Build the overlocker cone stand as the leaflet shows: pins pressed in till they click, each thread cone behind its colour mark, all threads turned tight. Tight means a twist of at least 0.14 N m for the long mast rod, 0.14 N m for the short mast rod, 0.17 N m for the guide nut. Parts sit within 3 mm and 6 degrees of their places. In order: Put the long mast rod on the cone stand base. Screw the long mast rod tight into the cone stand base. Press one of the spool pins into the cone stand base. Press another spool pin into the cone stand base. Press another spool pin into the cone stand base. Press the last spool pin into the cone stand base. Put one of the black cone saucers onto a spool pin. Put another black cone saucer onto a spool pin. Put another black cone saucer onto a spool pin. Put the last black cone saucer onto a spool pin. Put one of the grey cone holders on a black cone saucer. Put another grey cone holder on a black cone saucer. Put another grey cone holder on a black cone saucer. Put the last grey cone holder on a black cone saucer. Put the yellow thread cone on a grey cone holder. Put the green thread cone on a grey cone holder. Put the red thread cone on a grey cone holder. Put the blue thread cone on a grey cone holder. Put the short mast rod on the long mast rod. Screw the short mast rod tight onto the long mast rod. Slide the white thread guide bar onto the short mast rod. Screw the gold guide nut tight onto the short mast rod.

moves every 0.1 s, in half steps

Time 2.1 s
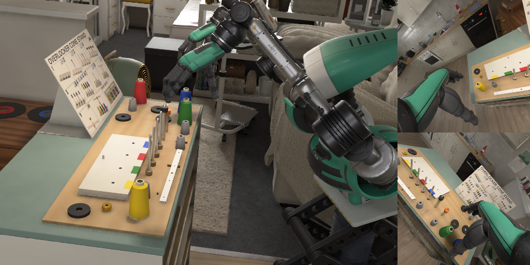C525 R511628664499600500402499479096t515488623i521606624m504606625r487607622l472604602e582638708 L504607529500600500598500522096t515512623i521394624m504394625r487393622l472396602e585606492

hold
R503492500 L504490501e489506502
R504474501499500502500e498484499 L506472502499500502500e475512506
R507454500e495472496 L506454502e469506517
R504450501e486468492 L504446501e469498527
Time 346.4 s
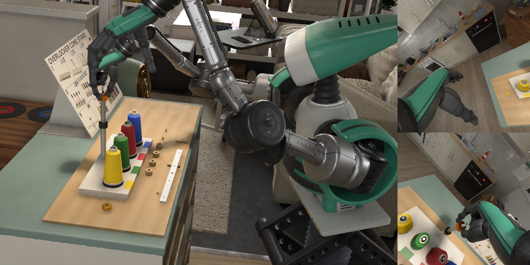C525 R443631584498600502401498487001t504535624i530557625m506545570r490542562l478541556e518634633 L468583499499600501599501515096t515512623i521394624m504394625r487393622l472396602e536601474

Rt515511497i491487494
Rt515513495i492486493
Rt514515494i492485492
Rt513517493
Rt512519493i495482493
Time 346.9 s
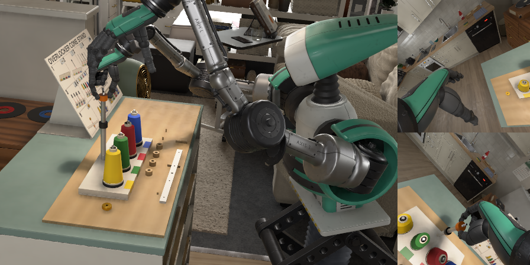C525 R443631584498600502401498487009t512530624i521562626m506545570r490542562l478541556e517634633 L467583499499600501599501515096t515512623i521394624m504394625r487393622l472396602e536601474

hold
Rt508520493
Rt503498500i498501500
Rt501495500i498504500
Rt500495500
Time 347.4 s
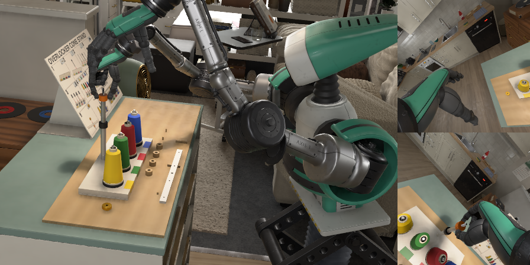C525 R443631584498600502401498487012t519527624i515565626m506545570r490542562l478541556e518634633 L467583499499600501599501515096t515512623i521394624m504394625r487393622l472396602e536601474

Rt493497500i505502500
R500500500t486501500i512498500
Rt483506500i516494500
Rt488509499i512492499
Rt498511499i503490498
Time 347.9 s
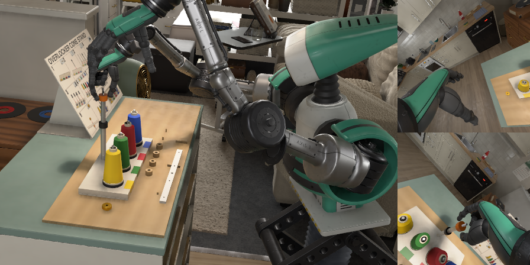C525 R443631584498600502401498487008t502530624i531562626m506545570r490542562l478541556e518634633 L467583499499600501599501515096t515512623i521394624m504394625r487393622l472396602e536601474

Rt508514498i494486496
Rt513516497i490483494
Rt515510499i492487496
Rt514511498i492487495
Rt515512497i492487494
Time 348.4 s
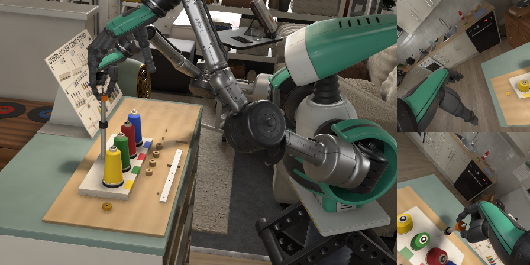C525 R443631584498600502401498487003t505534624i529558626m506545570r490542562l478541556e518634633 L468583499499600501599501515096t515512623i521394624m504394625r487393622l472396602e536601474

Rt514513496i492486493
Rt515515495i493485493
Rt514516494i494484493
Rt513518493i495483493
Ri496482493
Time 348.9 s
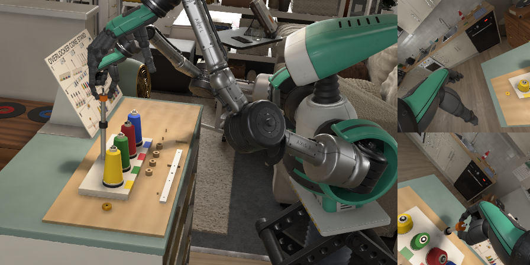C525 R443631584498600502401498487009t513529624i521562626m506545570r490542562l478541556e517634633 L467583499499600501599501515096t515512623i521394624m504394625r487393622l472396602e536601474

Rt509520493
Rt504500500i497501500
Rt504497500i498504500
Rt503496500i498504500
Rt497497499i502503499
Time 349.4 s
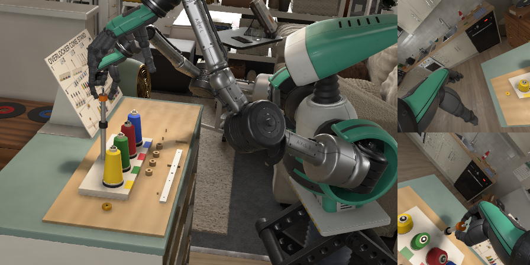C525 R443631584498600502401498487014t519526624i515566626m506545570r490542562l478541556e517634633 L468583499499600501599501515096t515512623i521394624m504394625r487393622l472396602e536601474

Rt489500499i509500499
Rt484504500i515496500
Rt485507500i514493500
Rt494509500i507491500
Rt504513499i497487498
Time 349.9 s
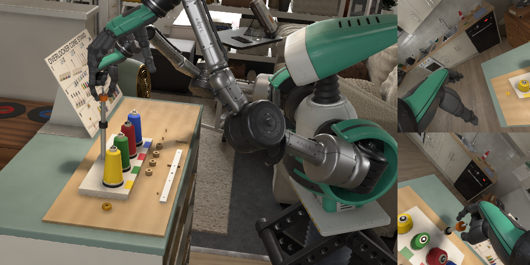C525 R443631584498600502401498487006t501531624i532561625m506545570r490542562l478541556e518634633 L468583499499600501599501515096t515512623i521394624m504394625r487393622l472396602e536601474

Rt512516498i491483495
Rt515511499
Rt514511498i492487495
Rt515511497i492487494
Rt515512496i492486493
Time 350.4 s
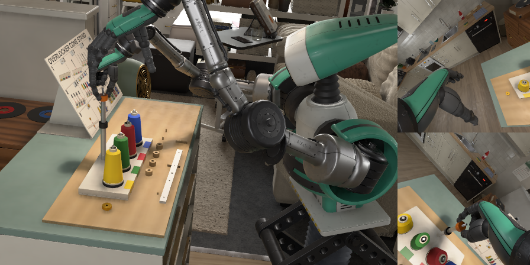C525 R443631584498600502401498487002t504534624i528558626m506545570r490542562l478541556e517634633 L468583499499600501599501515096t515512623i521394624m504394625r487393622l472396602e536601474

Rt516513495i493486493
Rt516515495i493485493
Rt517516494i493485493
hold
hold
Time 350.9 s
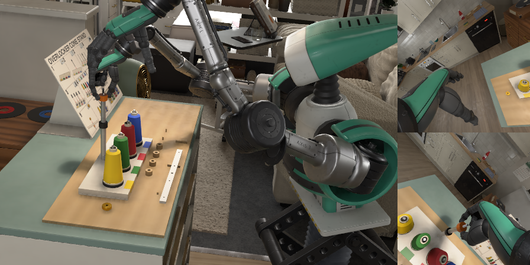C525 R442632583498600502401498486006t505531623i520561625m506545570r490542562l478541556e517634633 L467583499499600501599501515096t515512623i521394624m504394625r487393622l472396602e536601474

Rt513517495i498484494
Rt514510498i498491497
Rt515500500i497501499
Rt515495501i497506500
Rt510495500i498505500
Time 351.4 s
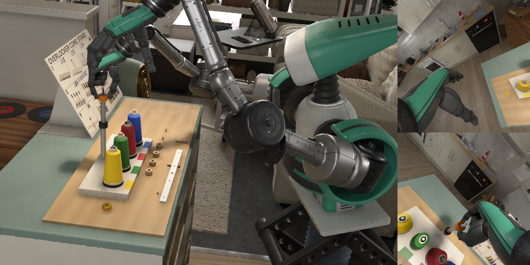C525 R442631584498600502401498487012t516527624i516565625m506545570r490542562l478541556e518634633 L467583499499600500599501515096t515512623i521394624m504394625r487393622l472396602e536601474

Rt502497500
Rt498498500i501501500
Ri502501500
Rt501500500i499500500
Rt499501500i499501500m500499503r500499502l500499501
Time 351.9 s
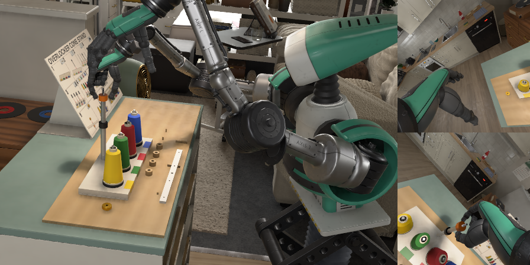C525 R443631584498600502401498487017t517524624i516568625m506545570r490542562l478541556e518634633 L467583499499600501599501515096t515512623i521394624m504394625r487393622l472396602e536601474

Rt498501501m500499504r500498504l500500502
Rt497499501i500499500m500499504l501498503
R501500498t498504500i500495500
R501502498t499506500
R501502498500502500500i500495500
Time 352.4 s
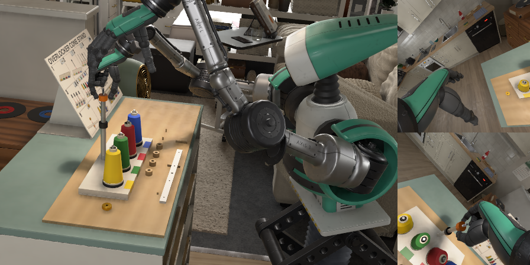C525 R443631583498600502401498487012t515527624i515565626m506543574r490540566l479539559e518634633 L467583499499600501599501515096t515512623i521394624m504394625r487393622l472396602e536601474

Rt501500500i500499500
R503500500t502514496i503484495m500500499r500501498l500501499
Rt503529489i505471488m500500497r500500497l500500498
R502500501500502500500t504537483i507463481l501500497
R501500498500504500500m500500497r500500497l501500497
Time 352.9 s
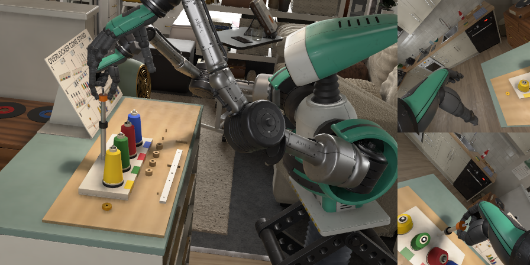C525 R443632584498600502401498489008t515531624i517564625m507543571r491540563l479539557e518634633 L467583499499600500599501515096t515512623i521394624m504394625r487393622l472396602e536601474

R501500498500506500500t504536483i505463480m500500497r500500497
R500500500500508500500m500500497r500500497l500500498
R500500500501510498500t506536483m500500497r500500497l500500498
R500500500501514498500
R500500500500516500500t507536483m500500497r499501497l500501498
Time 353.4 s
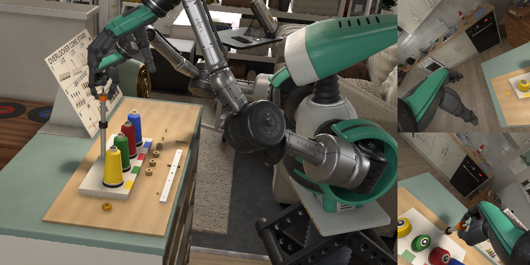C525 R443632583499600502400499498008t513531624i516563625m507544567r491540559l479539554e517633632 L467583499499600501599501515096t515512623i521394624m504394625r487393622l472396602e536601474

R502500501500518500500
R502500501500518500500m500500497l500501498
R502500501500518500500
R502498501500516500500t510536483i506463481m500501498r500501499l500501499
R502498501500516500500
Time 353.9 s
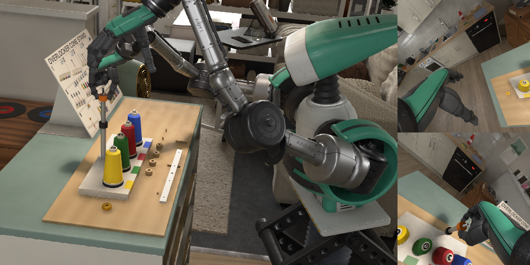C525 R443632583499600502401498513008t511531624i517563625m507544563r490541557l478541551e516633630 L467583499499600501599501515096t515512623i521394624m504394625r487393622l472396602e536601474

R502500501500518500500
R502500501500518500500t511536483m500501499r500502499
R502498501501514498500
R500498503501510498500t514536482i506464481
R500498503500508500500
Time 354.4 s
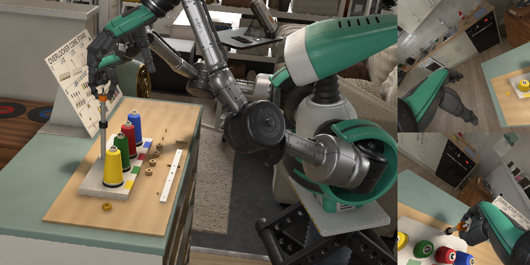C525 R443632583499600502403499525008t509531624i517562625m507545562r490543556l478541551e515632628 L467583499499600501599501515096t515512623i521394624m504394625r487393622l472396602e536601474

R503498502500508500500
Rt516537482i506465482
R503498502502506501500
R503498502502508501500
R503498502500508500500
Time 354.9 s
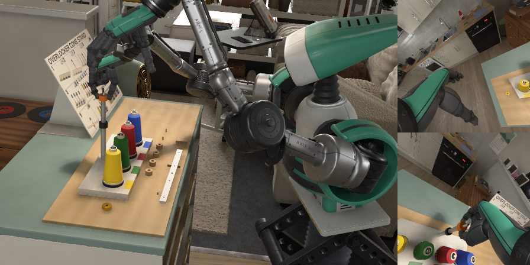C525 R443632583498600503405498530008t509531623i517563625m507545562r490543556l478541551e515632627 L467583499499600501599501515096t515512623i521394624m504394625r487393622l472396602e536601474

R500498503501506498500t517537482
R502498504501506498500
R503498502500508500500
R503498502500508500500t517538481
R502498501500508500500
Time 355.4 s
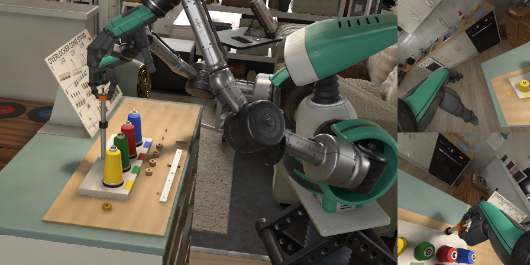C525 R443632583499600503406498535008t511530624i517563625m507545562r490543556l478541551e515631626 L467583499499600501599501515096t515512623i521394624m504394625r487393622l472396602e536601474

R502498501500506500500
R502498501500506500500
R502498501500500500500t518538481
hold
hold
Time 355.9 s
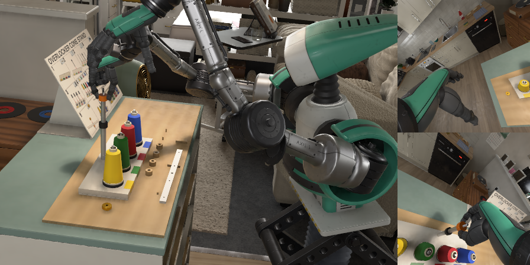C525 R443632583499600502406498535008t511530624i516563625m507545562r490543556l478541551e515631626 L467583499499600501599501515096t515512623i521394624m504394625r487393622l472396602e536601474

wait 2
Rt515536484i505468486
Rt518533485i504472488
Rt509515496i500490498m500499503r500500501
Rt509488504i497519503m500498507r500500503l500500501
Rt502469502i499531501m500500506r500499503l500500503
Rt499462499i499538497m500500508r500498505l501498506
Rt498471497i501525496r500498507l500499504
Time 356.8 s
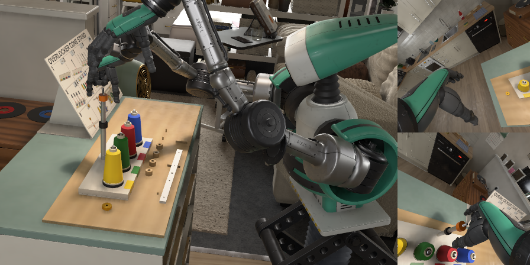C525 R443632583499600502407498536057t514499626i514598626m507544571r490541561l478540556e515631626 L468583499499600501599501515096t515512623i521394624m504394625r487393622l472396602e536601474

Rt500484496i501513496m500499505
Rr500499503l500500502
Rt500496499r500500502
hold
Rl501500501
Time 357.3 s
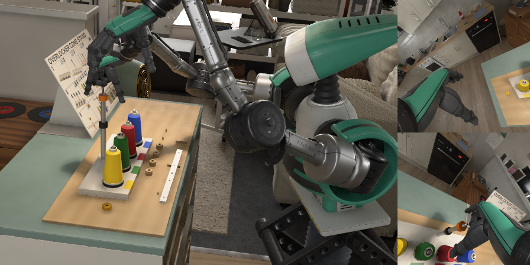C525 R443631583499600503407498536070t515487623i515601625m507543575r490541566l478540558e514631626 L467583499499600501599501515096t515512623i521394624m504394625r487393622l472396602e536601474

hold
R501494498t500504501i499497500l501499501
R501474498t500509501i499492500l500499501
R508456499t500512501i500491500
R529452495500496500500t500512500e502472504
R553466490500494500500t500511495i500492491e511474528
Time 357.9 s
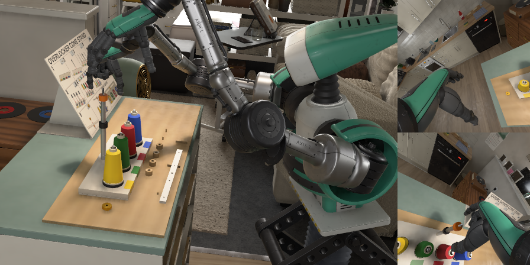C525 R445625583499600502406498535052t515500624i515591626m507543575r490541566l479539560e514627625 L467583499499600501599501515096t515512623i521394624m504394625r487393622l472396602e536601474

R578496487500492500500t500512488i500490485e518486549
R591524483501490498500t501512483i501490483e522498557
R593544483501490498500t501509487i501491490e525504557
R591550483500492497500t501511493i501490496e526502552
R591554483500492497500t501510498i501491499e530492553
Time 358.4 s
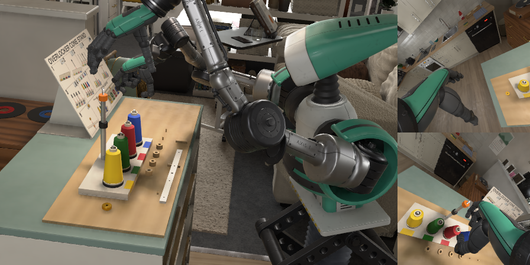C525 R467630578498600503404497528026t516518607i516574608m507543575r490541566l479539560e520626638 L467583499499600501599501515096t515512623i521394624m504394625r487393622l472396602e536601474

R589560482501492496500t500503499i501495499m500500499r500500499e529484547
R585566484501492496500t499496500i500499500e530480543
R577574485500492497500t500499500i500499500e529482537
R567580488500492497500t500502500e524496531
R558588489500494497500m500500501e516514522
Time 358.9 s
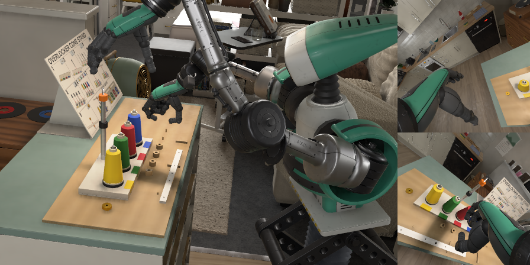C525 R487648574498600504402498521019t516522607i517569607m507543574r490541566l479539560e527622649 L468583499499600501599501515096t515512623i521394624m504394625r487393622l472396602e536601474

R546596492500494497500t500503500i500499500
R532600494500492497500t501508498i501491497m500500498r500500499l500501498
R518602496500492497500t501503500i500500501m499500500r500500501l501500500
R508598499500494500500t501500500i500502501r500500501l500500501
R503582500500496500500t500498501m500500501l500500501
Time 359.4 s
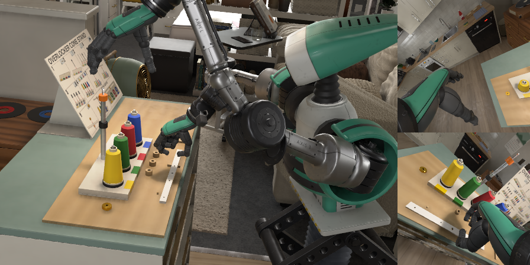C525 R494674573500600504401499515013t517527606i517566608m506543574r490540566l479539559e530632652 L467583499499600501599501515096t515512623i521394624m504394625r487393622l472396602e536601474

R501560498500496500500e505520506
R500530500e503504502
hold
hold
hold
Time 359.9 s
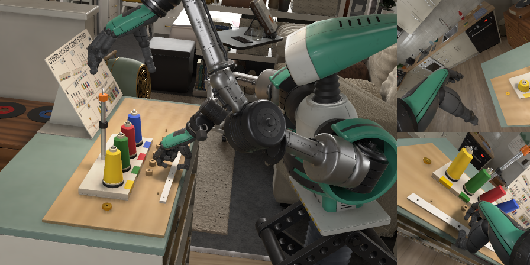C525 R494682573500600504401499513014t517526607i517568608m506543574r490541566l478539560e531634653 L468583499499600501599501515096t515512623i521394624m504394625r487393622l472396602e536601474

R500522500
R500542500
R500534500
hold
hold
